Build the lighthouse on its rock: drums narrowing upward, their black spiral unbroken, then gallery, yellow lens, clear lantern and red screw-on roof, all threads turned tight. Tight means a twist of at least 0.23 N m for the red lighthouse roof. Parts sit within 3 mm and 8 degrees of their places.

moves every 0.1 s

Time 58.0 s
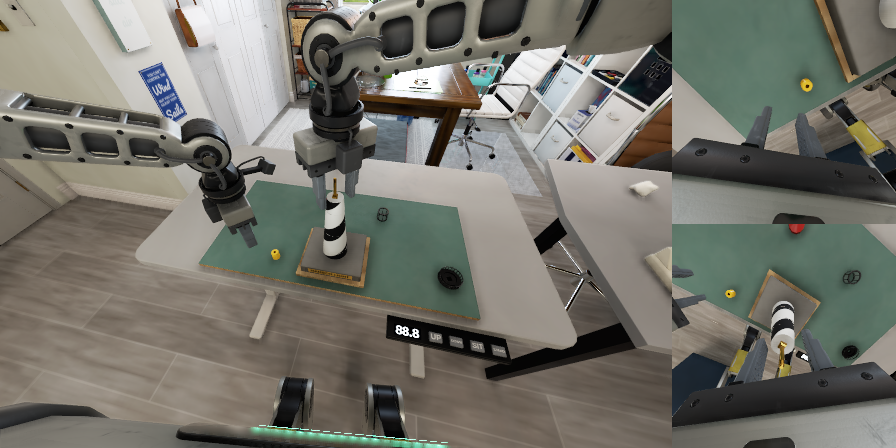C548 R501571326500600500585500552049e567502298 L455601326500600500554500416034e397519292 E504549

R504464499 L528509497500495500500
R512465497500499500500 L524514498500496500500
R523472494500497500504 L516515499
R535483490500495500500e532490485 L508513499500499500500
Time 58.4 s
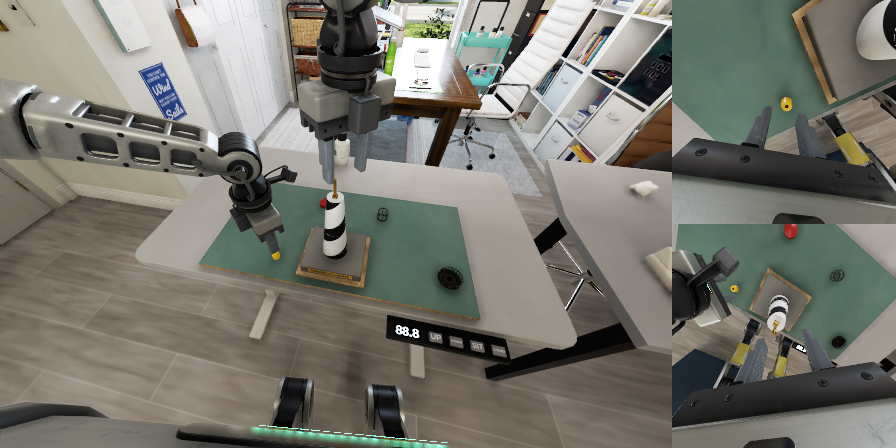C548 R507556324499600500584500554052e572496294 L465606325499600500559500419034e405521299 E504549

R545494488500495499500e541495483 L503508500500499499500
R549503487499495499500e545501482 L501503500
R549511487499494500504 L500501500
R547519488500494500500
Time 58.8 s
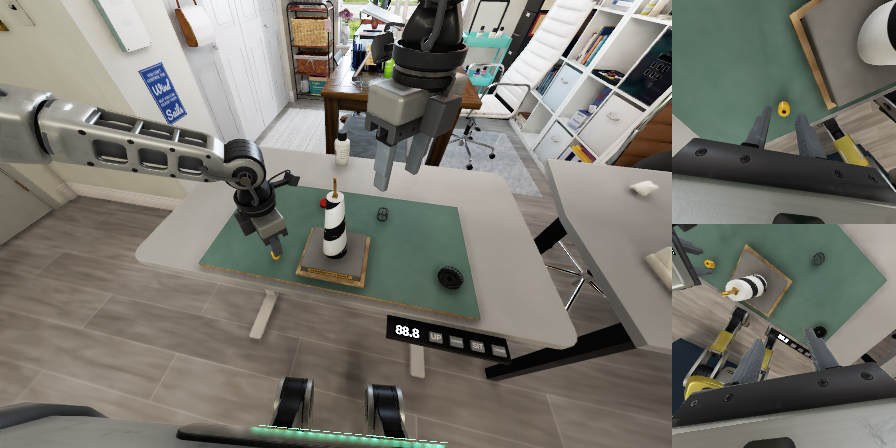C548 R527556319500600500579500561057e591496286 L466608325500600500559500420034e406522299 E504549

R542528488500494500503
R537535489500494500500
R534540491499494499500
R532542492499494499500
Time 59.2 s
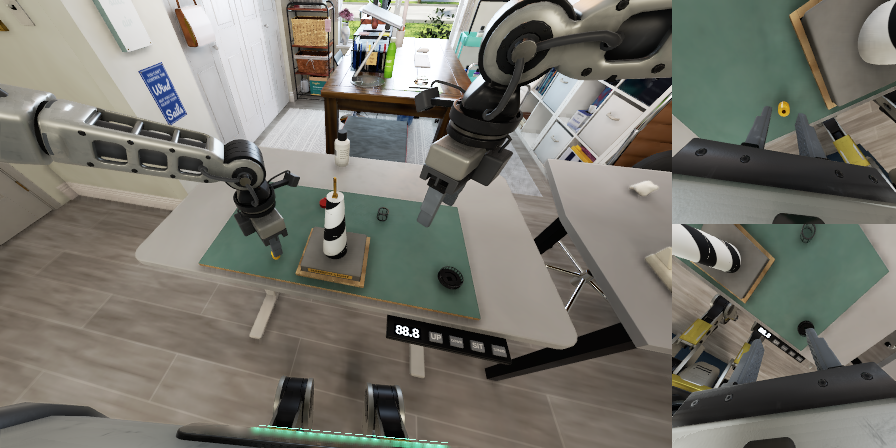C548 R544571315500600500574500568060e606505280 L466608325500600500559500420034e406522299 E504549

R530543492500494500505e522521487
R530543492500494500500e520520486
R528543492500495500500e519521486
R525544493500495500500e515522489
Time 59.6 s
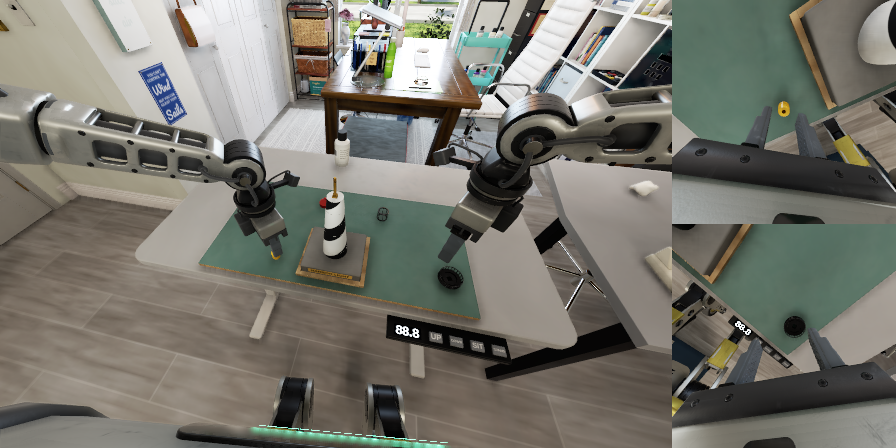C548 R557590311500600500567500574065e616514274 L466608325500600500559500420034e406522299 E504549

R521541494500495500503e511520492
R515537496500496500500e505515497
R508530498501497500500e501513501
R503520499e500512502
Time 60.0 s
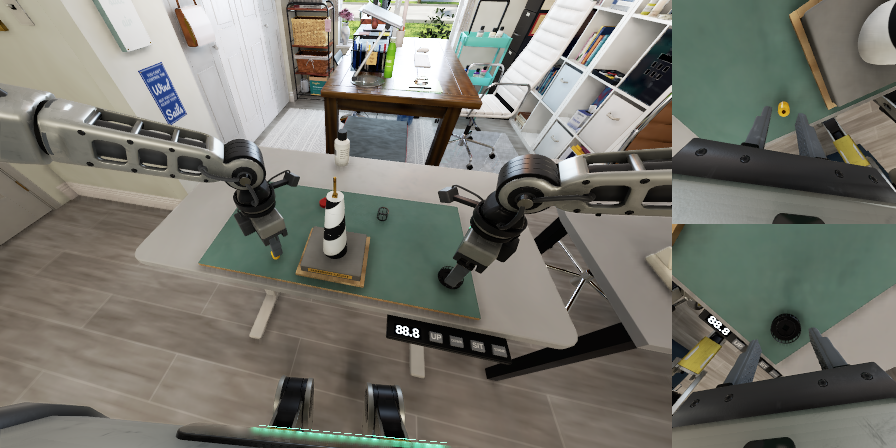C548 R564605309500600500563500578068e618521272 L466608325500600500559500420034e406522299 E504549

R501510500e503510499
Re503508498
R500501500
hold
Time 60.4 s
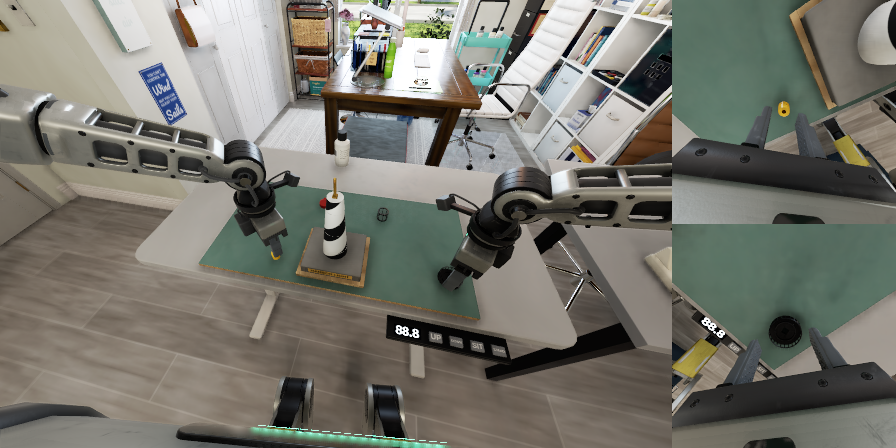C548 R564609309500600500562500578068e619525272 L466608325500600500559500420034e406522299 E504549

hold
R501504501500500500496
R501509501
R501514501500500500496
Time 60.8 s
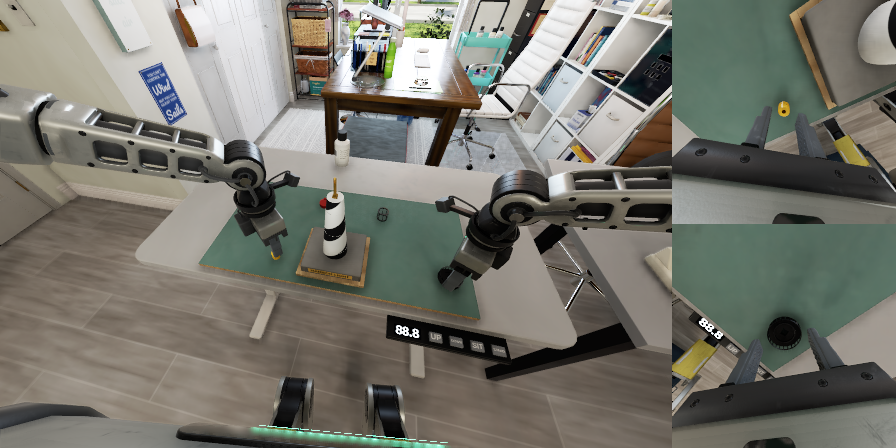C548 R565611310500600500562500578064e619526272 L466609325500600500559500420034e406522299 E504549

R500517501
R500514500500500500496
R500509500
hold
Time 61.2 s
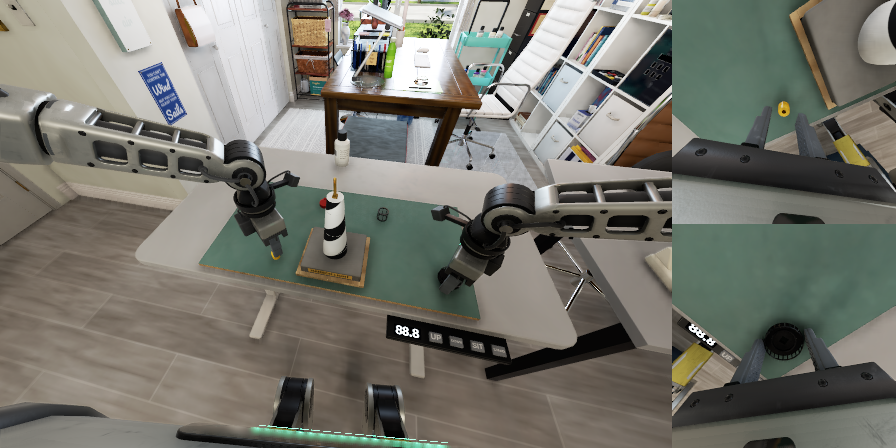C548 R565617310500600500562500578056e618529274 L466608325500600500559500420034e406522299 E504549

R500501500
R500500500500500500496
hold
R500500500500500500496
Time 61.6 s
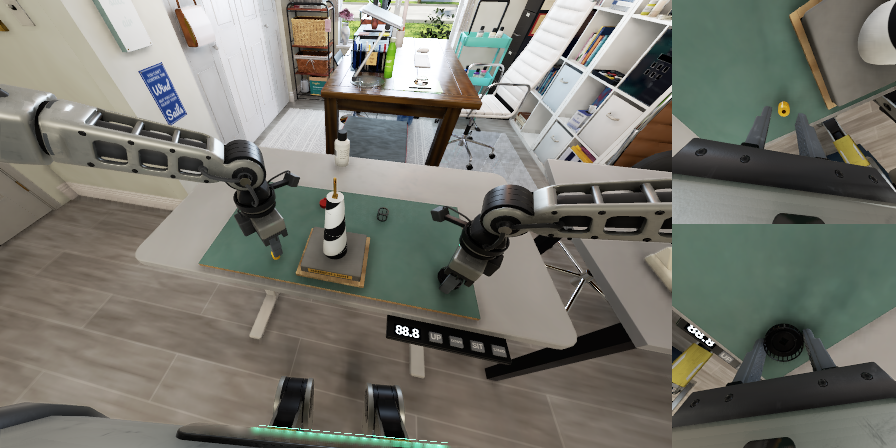C548 R565617310500600500562500578052e618529274 L466608325500600500559500420034e406522299 E504549

hold
R500500500500500500496
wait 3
R499495500
R499487500
